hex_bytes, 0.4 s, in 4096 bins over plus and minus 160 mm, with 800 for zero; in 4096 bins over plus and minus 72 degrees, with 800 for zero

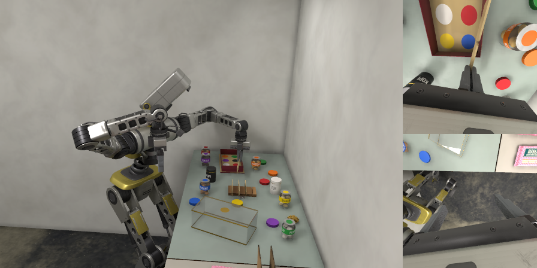R -156 598 1255, 0 100 0, 17 0 -99, 110. L 241 842 1831, 0 100 -1, 98 -1 -21, 2. Base. Camera 938, 1 35 94, 100 -2 0

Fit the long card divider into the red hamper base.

800800800800800800000CAB5D47F380C80A858FFF800800800
